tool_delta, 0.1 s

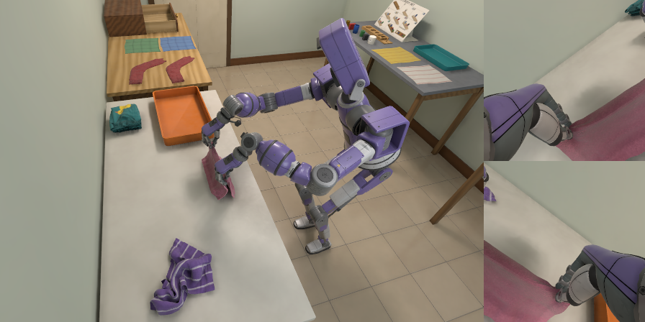R -97 913 999, -2 100 0, -95 -2 -32, 0, tips 14 34 126, 22 49 125, 8 50 125, -13 47 122. L -29 915 797, -1 100 -1, 95 1 32, 0, tips 15 -37 125, 21 -51 126, 2 -49 125, -12 -47 122. Base. Camera 1034, 4 71 70, 100 -5 0

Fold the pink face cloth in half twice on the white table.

R501491484499500501499t506541481i496478489m497489494r500501500 L500507483501501501500t504464483i497523489m503510495r500499500 B500500500
